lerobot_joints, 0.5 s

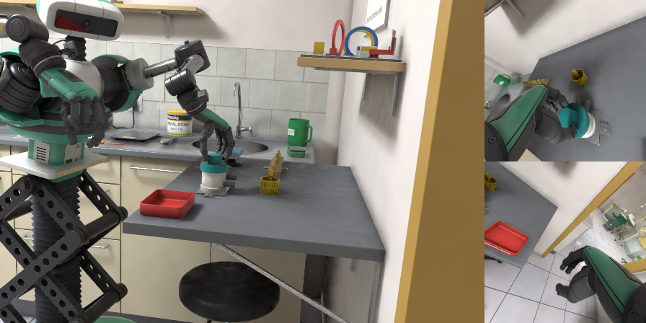R joints 56 129 -39 129 112 -50 13, 366 -413 190, 0 0 -100, 100 0 0, 28, tips 15 26 124, 24 68 125, 6 68 125, -10 40 66, -21 39 60. L joints 119 8 -107 91 82 -98 125, 501 -12 100, 0 0 -100, -69 -72 0, 44, tips 15 -17 125, 21 -76 125, 4 -76 126, -12 -77 122, -27 -79 110. Torso joints 241. Base. Camera 893 -1155 348, -26 94 -21, 96 28 6
{"right_j1.pos": 56.2, "right_j2.pos": 129.3, "right_j3.pos": -39.1, "right_j4.pos": 128.7, "right_j5.pos": 111.7, "right_j6.pos": -50.4, "right_j7.pos": 12.8, "right_grip.pos": 29, "right_thumb_x.pos": 14.9, "right_thumb_y.pos": 25.5, "right_thumb_z.pos": 124.5, "right_index_x.pos": 23.6, "right_index_y.pos": 68.4, "right_index_z.pos": 125.2, "right_middle_x.pos": 6.0, "right_middle_y.pos": 68.4, "right_middle_z.pos": 124.9, "right_ring_x.pos": -10.0, "right_ring_y.pos": 39.9, "right_ring_z.pos": 66.3, "right_little_x.pos": -21.5, "right_little_y.pos": 38.9, "right_little_z.pos": 59.7, "left_j1.pos": 119.3, "left_j2.pos": 7.7, "left_j3.pos": -107.1, "left_j4.pos": 91.3, "left_j5.pos": 81.8, "left_j6.pos": -98.0, "left_j7.pos": 125.2, "left_grip.pos": 45, "left_thumb_x.pos": 15.3, "left_thumb_y.pos": -17.4, "left_thumb_z.pos": 124.5, "left_index_x.pos": 21.1, "left_index_y.pos": -75.8, "left_index_z.pos": 125.3, "left_middle_x.pos": 4.2, "left_middle_y.pos": -76.1, "left_middle_z.pos": 125.6, "left_ring_x.pos": -12.3, "left_ring_y.pos": -76.7, "left_ring_z.pos": 121.8, "left_little_x.pos": -27.4, "left_little_y.pos": -78.8, "left_little_z.pos": 109.7, "t1.pos": 241.3, "forward.pos": 0.0, "left.pos": 0.0, "turn_left.pos": 0.0}

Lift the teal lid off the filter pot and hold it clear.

{"right_j1.pos": 56.1, "right_j2.pos": 129.3, "right_j3.pos": -39.3, "right_j4.pos": 128.8, "right_j5.pos": 111.6, "right_j6.pos": -50.2, "right_j7.pos": 12.9, "right_grip.pos": 29, "right_thumb_x.pos": 15.1, "right_thumb_y.pos": 25.8, "right_thumb_z.pos": 124.5, "right_index_x.pos": 23.6, "right_index_y.pos": 67.7, "right_index_z.pos": 125.2, "right_middle_x.pos": 5.9, "right_middle_y.pos": 68.6, "right_middle_z.pos": 125.0, "right_ring_x.pos": -10.1, "right_ring_y.pos": 39.8, "right_ring_z.pos": 66.2, "right_little_x.pos": -21.5, "right_little_y.pos": 38.8, "right_little_z.pos": 59.1, "left_j1.pos": 118.8, "left_j2.pos": 30.0, "left_j3.pos": -106.6, "left_j4.pos": 110.1, "left_j5.pos": 71.0, "left_j6.pos": -61.4, "left_j7.pos": 69.2, "left_grip.pos": 45, "left_thumb_x.pos": 15.0, "left_thumb_y.pos": -17.1, "left_thumb_z.pos": 124.5, "left_index_x.pos": 21.1, "left_index_y.pos": -75.8, "left_index_z.pos": 125.3, "left_middle_x.pos": 4.2, "left_middle_y.pos": -76.2, "left_middle_z.pos": 125.5, "left_ring_x.pos": -12.3, "left_ring_y.pos": -76.7, "left_ring_z.pos": 121.8, "left_little_x.pos": -27.4, "left_little_y.pos": -79.0, "left_little_z.pos": 109.7, "t1.pos": 241.8, "forward.pos": -0.2, "left.pos": 0.1, "turn_left.pos": 0.0}
